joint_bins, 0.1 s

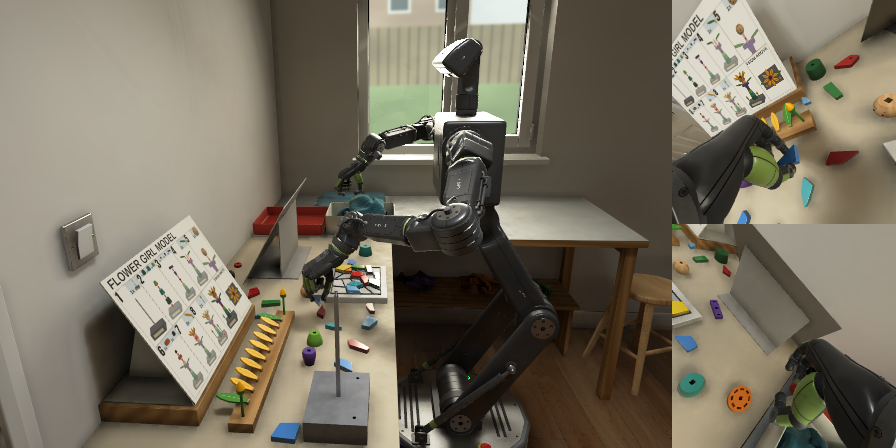R joints 38 85 -49 130 61 -51 33, 396 -298 966, 1 0 -100, 95 32 1, 21, tips 16 21 107, 17 72 108, 6 43 74, -10 40 66, -22 39 60. L joints 26 70 -49 119 28 -64 70, 431 339 860, 0 0 -100, -97 -26 0, 6, tips 15 -32 125, 16 -62 126, 6 -44 66, -10 -41 59, -21 -41 54. Torso joints 460. Base. Camera 249 1473 1438, 11 -94 -31, -99 -11 -2

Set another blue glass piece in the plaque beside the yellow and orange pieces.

128 128 128 128 128 128 128 57 128 128 128 128 128 128 128 128 128 128 128 128 128 128 128 130 117 125 133 124 119 125 0 128 128 128 128 128 128 128 128 129 128 128 128 128 128 128 128 128 128 128
